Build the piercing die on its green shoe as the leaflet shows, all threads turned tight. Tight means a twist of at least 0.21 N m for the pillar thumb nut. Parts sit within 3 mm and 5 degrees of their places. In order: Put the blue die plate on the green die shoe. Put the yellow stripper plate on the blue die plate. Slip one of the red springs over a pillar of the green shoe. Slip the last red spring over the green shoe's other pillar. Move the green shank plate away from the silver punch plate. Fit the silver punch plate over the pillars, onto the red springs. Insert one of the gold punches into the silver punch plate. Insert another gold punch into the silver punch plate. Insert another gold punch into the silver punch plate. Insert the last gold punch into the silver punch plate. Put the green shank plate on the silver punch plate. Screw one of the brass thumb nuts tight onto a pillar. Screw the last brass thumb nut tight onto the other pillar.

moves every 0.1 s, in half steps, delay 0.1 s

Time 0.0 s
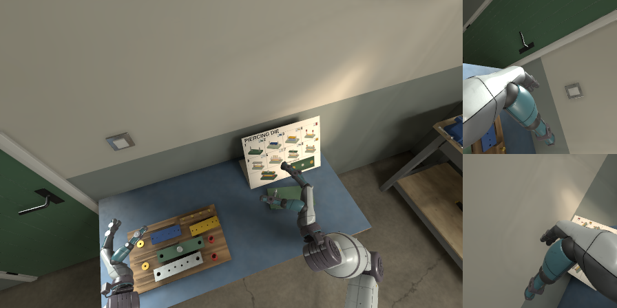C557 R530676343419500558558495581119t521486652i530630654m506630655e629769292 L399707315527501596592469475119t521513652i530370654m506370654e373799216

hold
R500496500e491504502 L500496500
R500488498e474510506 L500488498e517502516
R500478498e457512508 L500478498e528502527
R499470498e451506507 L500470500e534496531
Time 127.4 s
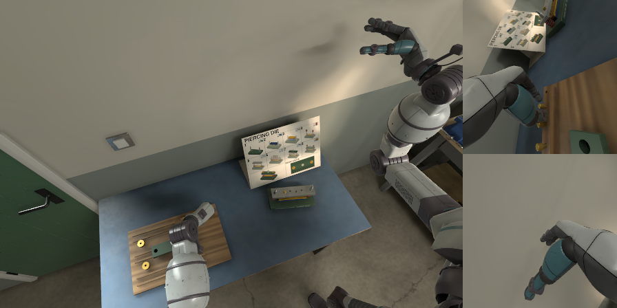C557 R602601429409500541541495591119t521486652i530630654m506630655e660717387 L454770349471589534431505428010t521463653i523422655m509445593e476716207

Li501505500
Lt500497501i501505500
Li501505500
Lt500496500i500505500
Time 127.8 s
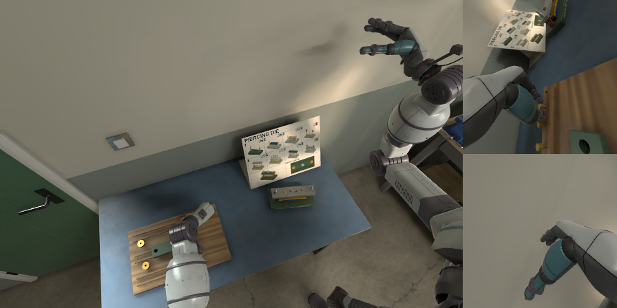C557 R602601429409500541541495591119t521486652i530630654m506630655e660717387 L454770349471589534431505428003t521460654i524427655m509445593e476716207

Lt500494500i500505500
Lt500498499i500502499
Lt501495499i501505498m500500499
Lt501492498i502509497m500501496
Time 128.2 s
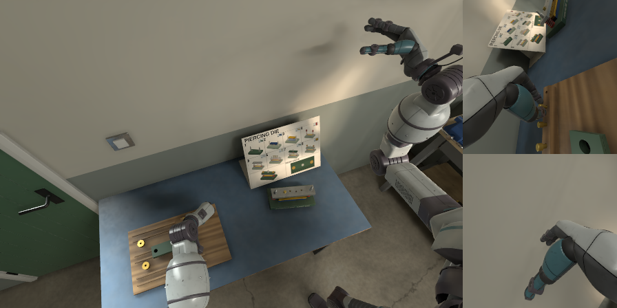C557 R602601429409500541541495591119t521486652i530630654m506630655e660717387 L454770349471589534431505428001t521458654i524429655m509445593e476716207

Lt501490497i502510497
Lm500500496
Lt501490497i501511497m500500496
Lm500500496
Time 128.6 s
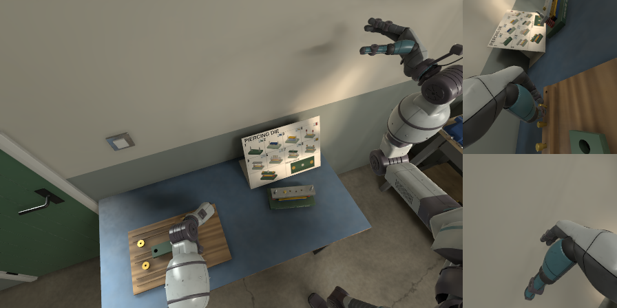C557 R602601429409500541541495591119t521486652i530630654m506630655e660717387 L454770349471589534431505428000t522457653i525429655m509446588e476716207

Lm500500496
hold
L500486500m500500496
L500460500
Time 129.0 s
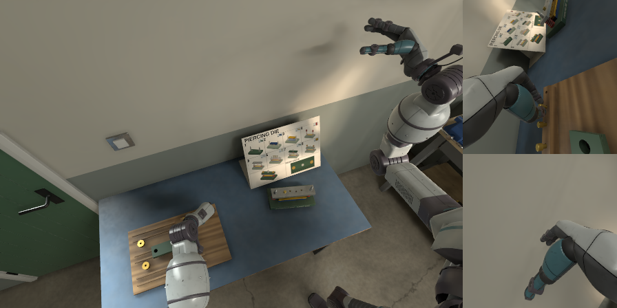C557 R602601429409500541541495591119t521486652i530630654m506630655e660717387 L454770349471589534431505428000t522457653i524430656m509446583e476716206

L511438505m500500496
L537432509498496500500e486470499
L568442516498492500500e488476499
L593458522500490500500m500498499e493488502
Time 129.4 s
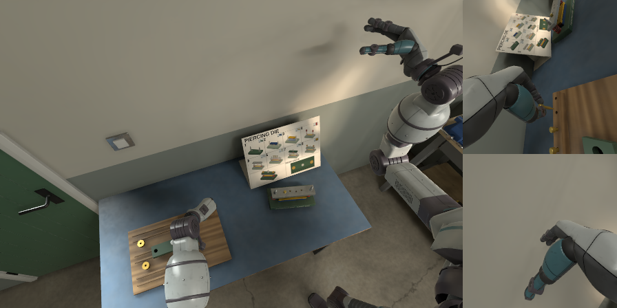C557 R602601429409500541541495591119t521486652i530630654m506630655e660717387 L461757351470590532433504425000t521457653i524430656m509446580e474711206

L607470526500488500500
L613472527500488500500
L611470527500488498500
L613472527500488498500
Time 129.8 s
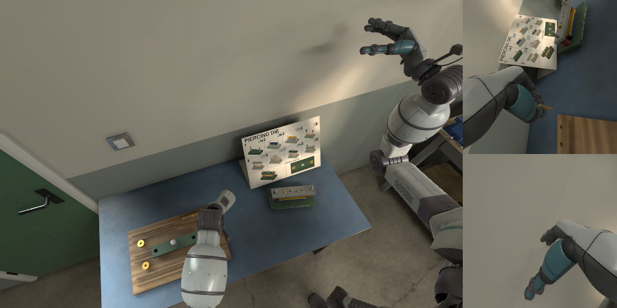C557 R602601429409500541541495591119t521486652i530630654m506630655e660717388 L483751356467590530440504420000t521457653i524430656m509444579e474712210

L611474525500486498500
L613472527500486500500
L611472527500488500500
L611472527500488500500
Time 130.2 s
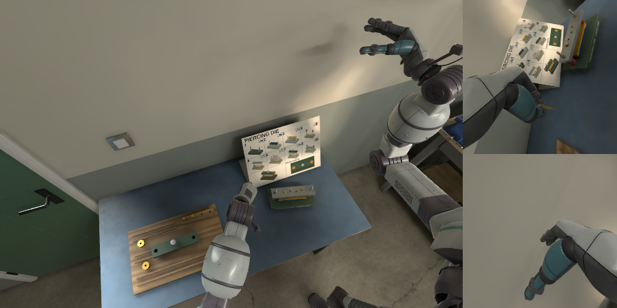C557 R602601429409500541541495591119t521486652i530630654m506630655e660717388 L506745361464590526448505415000t521457653i524430656m509444579e477716220

L611472525500486500500
L611472525500486500500
L611472527500488500500e531514586
L611474527500488500500e536510591
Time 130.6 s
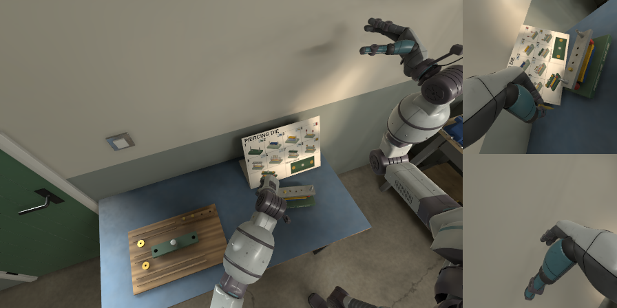C557 R602601429409500541541495591119t521486652i530630654m506630655e660717388 L528740366462590523457505410000t521457653i524430656m509444579e482720236

L613474527500486500500e541510596
L613474527500486500500
L607484526500486500500
L595500523500486500500
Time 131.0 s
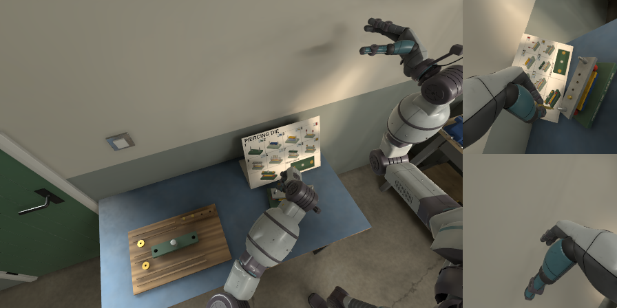C557 R602601429409500541541495591119t521486652i530630654m506630655e660717388 L551735371460590519466505406000t521457653i524430656m509444579e492723255

L574528516500490500500
L551550510
L529560507
L512558503
